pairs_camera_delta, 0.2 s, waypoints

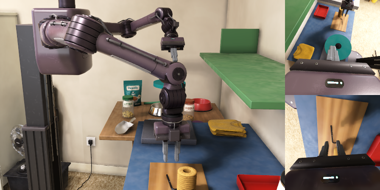R 95 207 953, 0 96 26, 99 -4 12, 26. L 155 -168 1365, 8 87 -48, -99 3 -11, 0. Base. Camera 556, 0 -96 -26

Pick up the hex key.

R: position x=-1 y=+25 z=+7 rotation rx=+0.0 ry=+0.2 rz=+0.2 grip=-4 | L: position x=+0 y=+0 z=+0 | base forward=+0 left=+0 turn_left=+0.0
